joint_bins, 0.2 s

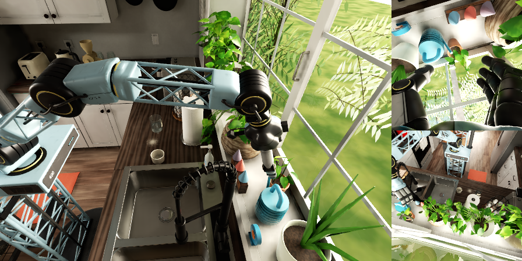R joints 20 50 15 45 -1 63 -86, 1000 -186 1383, 43 9 -90, 23 95 21, 107, tips 0 -66 176, 30 64 178, 0 64 178, -30 64 178. Torso joints 678. Camera 721 -601 1869, 6 75 -66, 100 -8 0

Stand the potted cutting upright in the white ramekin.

130 134 137 122 115 131 71 179 128 128 128 128 128 128 128 128 128 128 128 128 128
